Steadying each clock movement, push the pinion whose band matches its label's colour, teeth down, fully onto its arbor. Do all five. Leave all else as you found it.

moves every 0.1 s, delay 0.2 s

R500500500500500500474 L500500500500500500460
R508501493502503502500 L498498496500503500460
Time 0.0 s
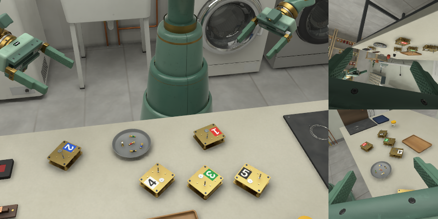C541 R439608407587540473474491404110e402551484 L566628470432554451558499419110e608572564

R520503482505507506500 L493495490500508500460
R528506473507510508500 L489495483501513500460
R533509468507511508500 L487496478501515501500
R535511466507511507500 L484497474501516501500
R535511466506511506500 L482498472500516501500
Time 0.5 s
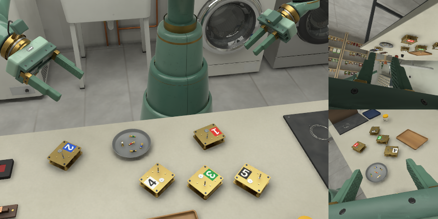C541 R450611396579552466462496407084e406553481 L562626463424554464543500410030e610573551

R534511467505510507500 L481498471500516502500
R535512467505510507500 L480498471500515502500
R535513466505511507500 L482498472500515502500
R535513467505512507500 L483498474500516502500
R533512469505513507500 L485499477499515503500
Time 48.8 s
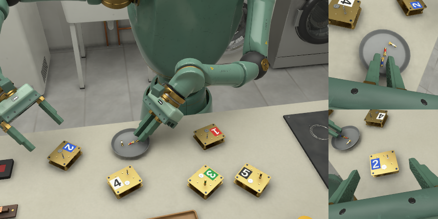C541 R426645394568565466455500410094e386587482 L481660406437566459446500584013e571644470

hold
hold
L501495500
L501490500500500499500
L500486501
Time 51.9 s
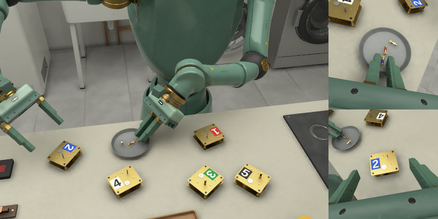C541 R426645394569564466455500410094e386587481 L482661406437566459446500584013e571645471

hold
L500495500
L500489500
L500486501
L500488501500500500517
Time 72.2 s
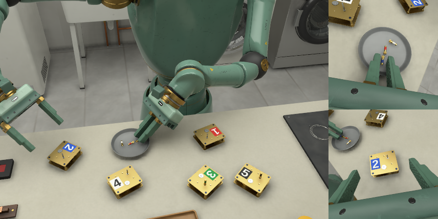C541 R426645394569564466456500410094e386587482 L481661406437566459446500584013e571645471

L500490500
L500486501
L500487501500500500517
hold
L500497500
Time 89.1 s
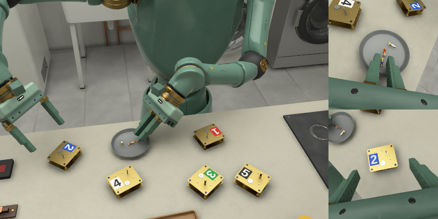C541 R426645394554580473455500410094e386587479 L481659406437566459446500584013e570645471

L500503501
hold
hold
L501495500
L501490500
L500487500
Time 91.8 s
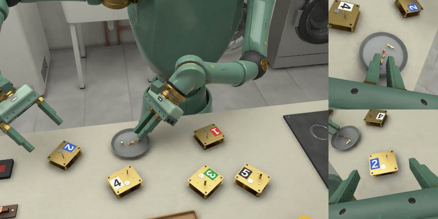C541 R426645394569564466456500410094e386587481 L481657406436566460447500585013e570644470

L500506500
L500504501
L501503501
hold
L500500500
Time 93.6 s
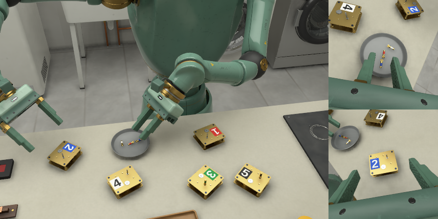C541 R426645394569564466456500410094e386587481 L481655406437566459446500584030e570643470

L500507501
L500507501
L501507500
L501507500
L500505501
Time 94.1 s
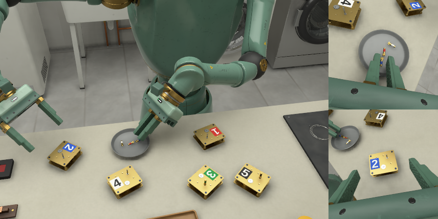C541 R426645394569564466456500410094e386587481 L481659406437566459446500584013e570645471

L500502501
hold
hold
L500495500
L500490500
L500487500
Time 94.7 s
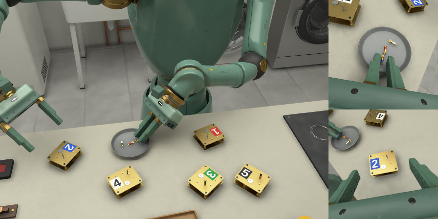C541 R426645394569564466456500410094e386587481 L481660406437566459446500584013e570645471

L500488500500500501517
L500492501
hold
hold
L500500500
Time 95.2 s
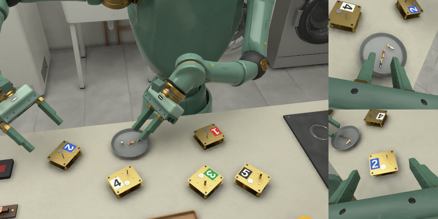C541 R426645394569564466456500410094e386587481 L481655406436566459446500584030e570644470

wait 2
R497487503 L504492503
R495479504 L507488505
R500495501 L502497502
R505515498 L495508497500499499500
R505515497 L494508497
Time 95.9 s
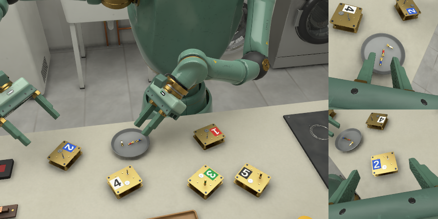C541 R425641395568564466456499410094e385586483 L483653407436565459446500584030e571644470

R502505500
R500500502500500500500
R500499501
L500501500500500500483
L500503500
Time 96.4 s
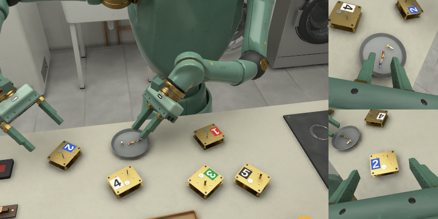C541 R426645394569564466456500410094e386587482 L481655406437566459445500584030e569644470

L501506500500501500500
L501507500
L500507500
L500507501
L500506501
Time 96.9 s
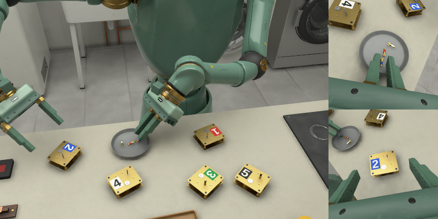C541 R426645394569564466456500410094e386587481 L481658406437566459446500584013e570644471

L500505500
L501503500
hold
hold
hold
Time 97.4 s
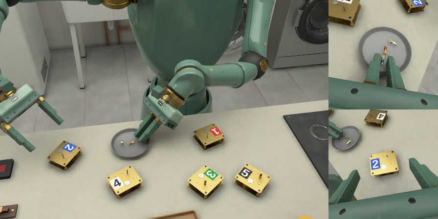C541 R426645394569564466456500410094e386587481 L481661406437566459446500584013e570645471

L500495500
L500490500
L499486500
L499487501500501501517
L500493501
L501498500500500500500
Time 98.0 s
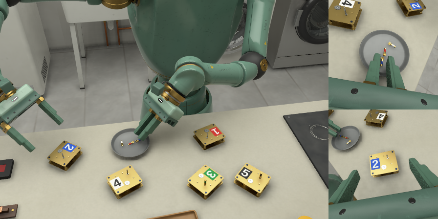C541 R426645394569564466456500410094e386587481 L481656406437566459446500584016e570644470

L500499500
hold
hold
hold
L500503500500500500483
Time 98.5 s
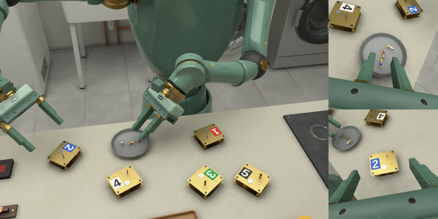C541 R426645394569564466456500410094e386587481 L481655406436566460446500584030e570643470

L500506500
L500507500
L500508501
L500507501
L500506500
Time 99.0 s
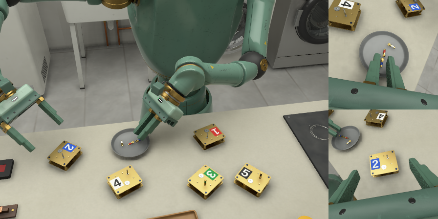C541 R426645394569564466456500410094e386587481 L481659406436566460446500584013e570644471

L500505500
hold
L501501501
hold
L500501500
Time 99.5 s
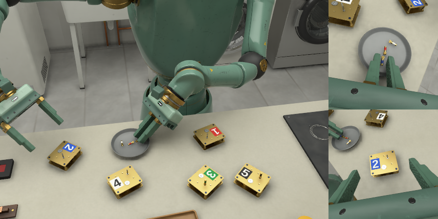C541 R426645394569564466456500410094e386587481 L481661406436566460446500584013e570645471

R500500500
L500500500
L500495500
L500490500
L500487501
L500488501500500500517
L500493500
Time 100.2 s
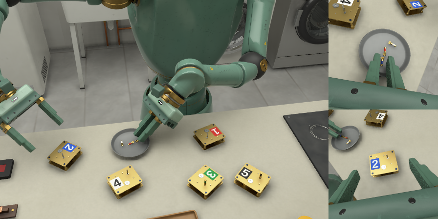C541 R426645394569564466456500410094e386587481 L481657406436566460446500584013e570644470

L500497500
hold
hold
hold
R497490502501500501500 L502495502
R495481503501500502500 L505492503
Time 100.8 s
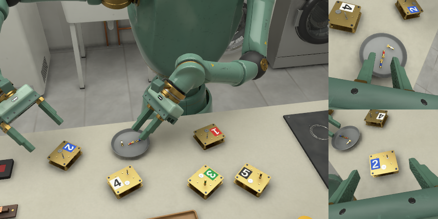C541 R426645394569564466456500410094e386587481 L481655406436566460446500584030e570643470

R497484503503500506500 L505493503500501500500
R501494501506500511500 L502496502500502500500
R504509498506500512500 L498503498500502500500
R506520497505500511500 L495508497
R504515498503500506500 L495506499500501500500
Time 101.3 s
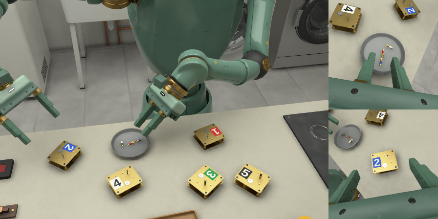C541 R425640395560574470455500410094e386585481 L483653407436566461448500585030e571643469

R502504500501500502500
R500499501
L501499500
R500500500
hold
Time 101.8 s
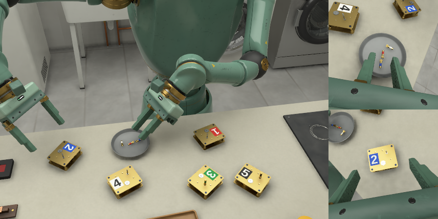C541 R426645394554580473456500410094e386586479 L481655406435566462449500586030e570643469

L500501501500499500483
L500504501500498500500
L500507500500498500500
L500508500500498500500
L500507501
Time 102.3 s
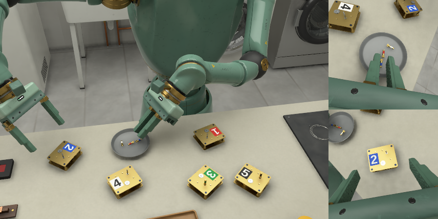C541 R426646394554580473456500410094e386586478 L481657406436566460447500585013e570644470

L501506501
L501505500
L500504500
hold
hold
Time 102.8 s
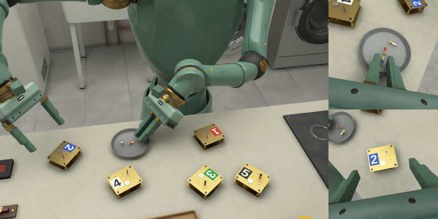C541 R426646394554580473456500410094e386586478 L481661406437566460446500584013e570645471

L500501500
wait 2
L500495500
L500490500
L500486501
L500488501500500500517
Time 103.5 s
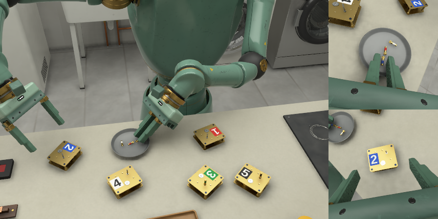C541 R426646394554580473456500410094e386586478 L481659406437566460446500584013e570644471

L500493500
L500497500
hold
hold
hold
L500503501499500500483
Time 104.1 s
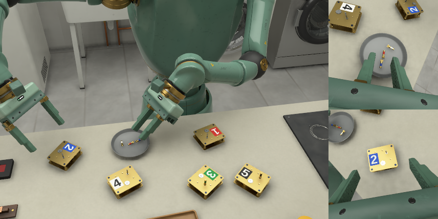C541 R426646394554580473456500410094e386586478 L481655406437566460446500584030e570643470

L500506501
L500507501500500500500
L501507501
L501507500
L500506500
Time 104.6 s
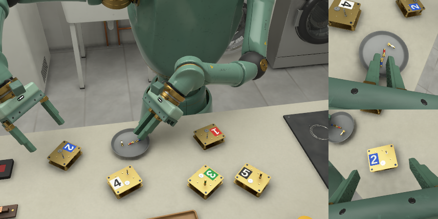C541 R426646394554580473456500410094e386586478 L481659406437566459446500584013e570645471

L500504500
L500503500
hold
hold
L500495501
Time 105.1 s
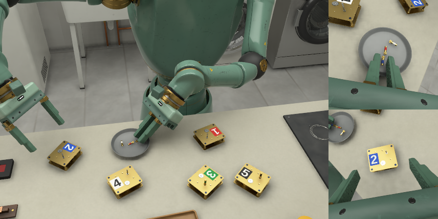C541 R426645394554580473456500410094e386586479 L481661406437566459446500584013e570645471

L500490501
L500487500
L500488500500500500517
L500492501
hold
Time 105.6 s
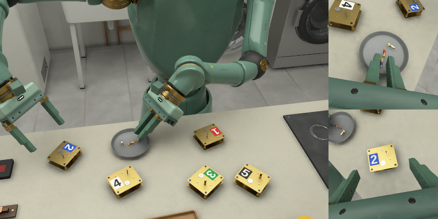C541 R426646394554580473456500410094e386586478 L481656406437566459446500584029e570644470

hold
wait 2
R498489502500500499500 L503496502
R495480503499500498500 L505492503
R496483503497500494500e498501510 L504493503500499500500
R499493501494500489500 L501497502500498500500
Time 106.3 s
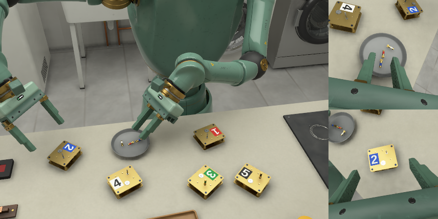C541 R426642394555579473456500410094e386585480 L482654406437566459446500584030e571644470

R501508499494500487500 L498503499500498500500
R504520498495500489500 L495508497
R503515498496500494500 L496506498
hold
R500499502
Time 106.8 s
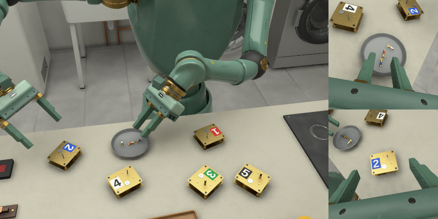C541 R426645394568565467456500410094e386587481 L481655406438566458444500583030e569644470

hold
hold
R500500500
L501502500500500500483
L500505500500501500500
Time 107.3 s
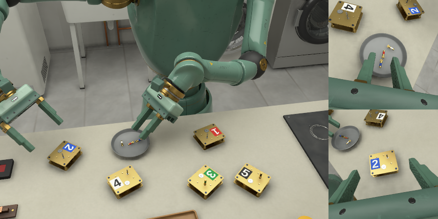C541 R426645394569564466456500410094e386587482 L481655406438566458444500583030e569644470

L500507500500502500500
L500507500
L500507501
L500506501
L501505500
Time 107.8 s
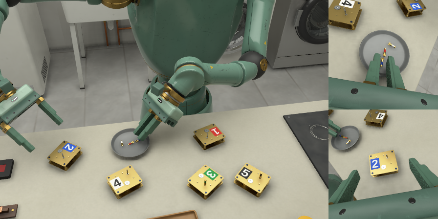C541 R426645394569564466456500410094e386587482 L481659406437566459446500584013e570644471

L501504500
hold
hold
L500495500
L500490500
L499487501
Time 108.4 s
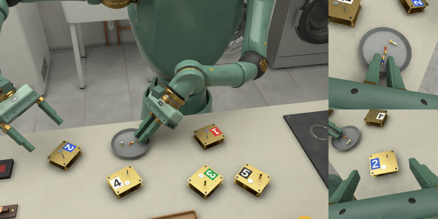C541 R426645394569564466456500410094e386587482 L481661406437566459445500584013e570645471

L500488501500500500517
L500492500
hold
hold
hold
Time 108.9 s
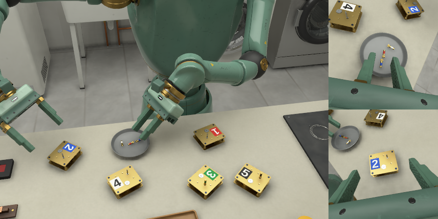C541 R426645394569564466456500410094e386587482 L481655406437566459445500584030e570643470

hold
L500503501500500500483
L500506500
L500507500
L500507500500501500500
L500507500
